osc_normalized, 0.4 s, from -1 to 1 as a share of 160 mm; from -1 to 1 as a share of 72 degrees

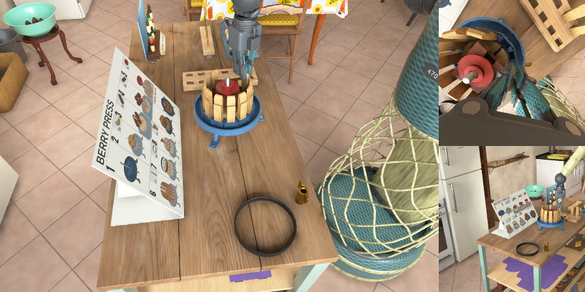R 604 -286 172, 1 1 -100, -95 -30 -1, 8. Base. Camera 908 414 726, -19 -61 -77, -95 32 -1

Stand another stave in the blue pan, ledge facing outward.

[0.000, -0.002, -0.023, 0.000, 0.000, 0.000, 1.00, 0.000, 0.000, 0.000]
